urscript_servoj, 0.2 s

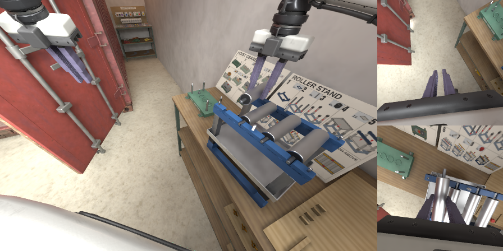R joints 115 7 -107 45 -63 99 72, 583 -103 303, 0 0 -100, -59 -81 0, 39. L joints 127 73 -96 98 -90 108 -141, 445 464 345, 26 15 -96, 31 -95 -7, 16. Torso joints 399. Base. Head 15 45. Camera 149 22 530, 68 19 -71, 27 -96 0
servoj([2.0055, 0.1280, -1.8612, 0.7808, -1.1051, 1.7217, 1.2589]) # right
rq_move(177) # right
servoj([2.2199, 1.2766, -1.6706, 1.7079, -1.5627, 1.8848, -2.4550]) # left
rq_move(224) # left
set_torso([0.399])
set_base([0.000, 0.000, 0.0000])
set_head([0.2696, 0.7904])

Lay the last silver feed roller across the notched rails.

servoj([1.9906, 0.0856, -1.8618, 0.8084, -1.0962, 1.6861, 1.4101]) # right
rq_move(254) # right
servoj([2.2203, 1.2767, -1.6703, 1.7091, -1.5620, 1.8848, -2.4539]) # left
set_base([0.000, 0.000, -0.0002])
